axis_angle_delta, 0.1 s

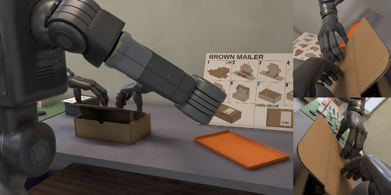R 437 -77 102, 14 30 -94, 15 94 32, 72, tips 14 5 126, 21 93 126, 4 91 125, -13 95 122, -28 96 107. L 434 75 103, 16 -29 -94, -19 93 -32, 71, tips 17 -6 125, 20 -92 125, 4 -92 125, -13 -87 122, -27 -85 110. Base. Camera -586 -718 427, 85 47 -22, 48 -88 -4

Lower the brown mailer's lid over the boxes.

right position: 0.0 0.1 -0.1; rotation: -0.91 0.38 0.16 0.5; gripper: 6.0; thumb: 0.1 0.8 0.0; index: 0.0 -0.7 0.1; middle: 0.1 0.0 0.0; ring: 0.0 0.0 0.0; little: 0.0 0.0 0.0
left position: 0.0 0.1 -0.4; rotation: 0.96 -0.03 -0.29 0.3; gripper: 7.6; thumb: -0.2 0.6 -0.1; index: 0.0 0.1 0.0; middle: 0.0 0.0 0.0; ring: 0.0 0.0 0.0; little: -0.1 -0.4 -0.1
base: 0.0 0.0 0.0
